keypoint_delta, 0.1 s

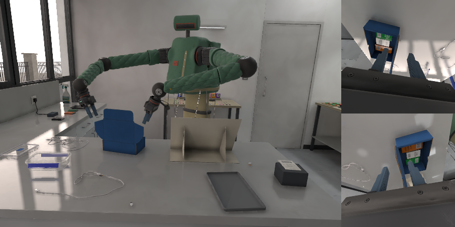R -491 352 1416, 40 91 -9, 28 -2 96, 46. L -139 353 1314, -38 91 13, -28 2 -96, 46. Base. Camera 590, 1 23 97, 100 -2 0

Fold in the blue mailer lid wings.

R502510499 L496510502 B500500500
